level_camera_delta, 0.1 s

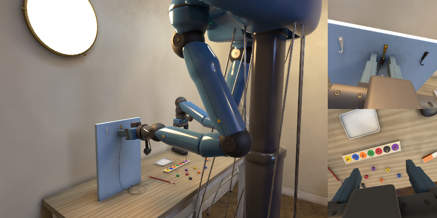R 108 342 1359, 0 100 0, 68 0 73, 94. L -191 229 996, -76 16 64, 64 0 76, 25. Camera 1323, 0 12 99, 100 0 0

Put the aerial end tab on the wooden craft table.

R501500500 L499500501500500500500
